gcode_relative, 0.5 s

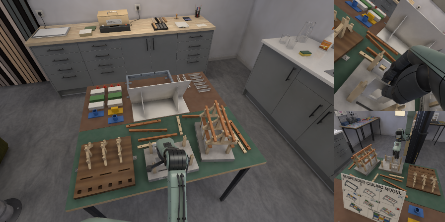R 366 357 121, 4 7 -100, 54 84 8, 0, tips 19 46 149, 31 64 150, 8 66 150, -13 52 68. Base. Head 44 45. Camera 88 56 863, 50 49 -71, 70 -71 0

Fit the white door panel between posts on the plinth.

G91 G1 X0.7 Y-1.5 Z-6.3 A0.0 B0.1 C-0.5 S0.0
